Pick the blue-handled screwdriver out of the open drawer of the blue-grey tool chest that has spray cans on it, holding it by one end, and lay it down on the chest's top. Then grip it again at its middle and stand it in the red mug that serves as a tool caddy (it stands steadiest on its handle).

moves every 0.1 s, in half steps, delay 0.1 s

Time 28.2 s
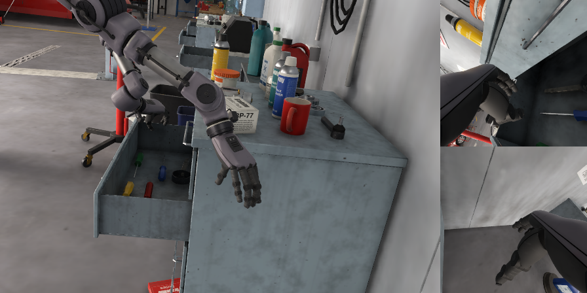C521 R523611471500600500573500431096t515488623i526605624m505606625r484606622l460602603e435517491 L453634638509587549425538446038t515480624i523427626m505426625r489460567l473463560e399534639

hold
L505510502504504505500
L509520505508510510500
L512528504512516513500
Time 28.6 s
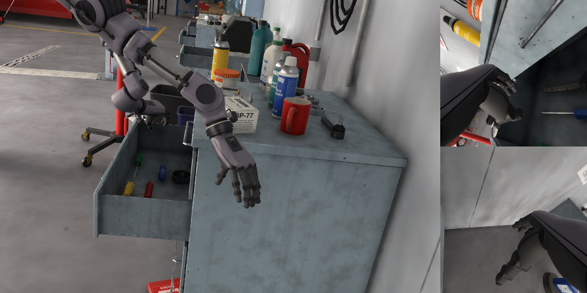C521 R523611471500600500573500431096t515488623i526605624m505606625r484606622l460602603e435517491 L454636639508586550423537449038t515480624i523427626m505426625r489460567l473463560e400535639

L513534501513518516500
L517544495511522521500
L520548485507524523500
L520550470503524523500
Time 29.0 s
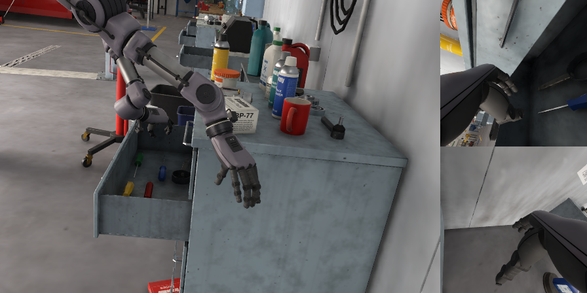C521 R523611471500600500573500431096t515488623i526605624m505606625r484606622l460602603e435517491 L457644639505582557411530464038t515480624i523427626m505426625r489460567l473463560e404539636

L519550456499522524500
L519550440495522524500
L518546432491522521500
L510538435486520519500
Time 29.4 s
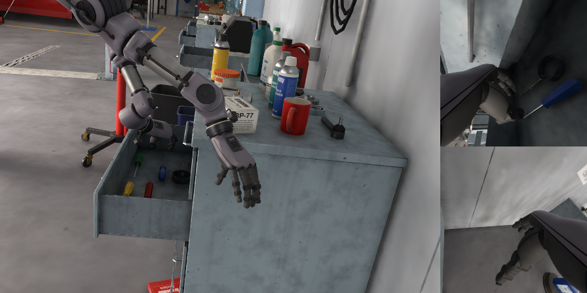C521 R523611471500600500573500431096t515488623i526605624m505606625r484606622l460602603e435517491 L461654630501583556404515478038t515480624i523427626m505426625r489460567l473463560e410545631

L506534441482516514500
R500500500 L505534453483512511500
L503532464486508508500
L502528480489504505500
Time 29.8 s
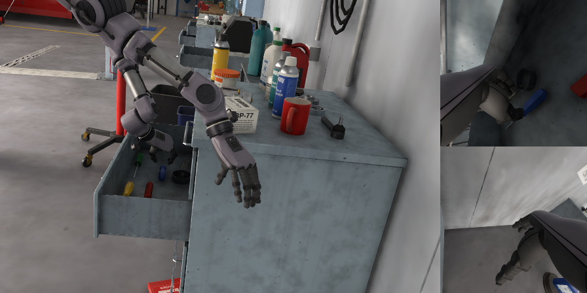C521 R523611471500600500573500431096t515488623i526605624m505606625r484606622l460602603e435517491 L462663616497589546400502490038t515480624i523427626m505426625r489460567l473463560e413548626

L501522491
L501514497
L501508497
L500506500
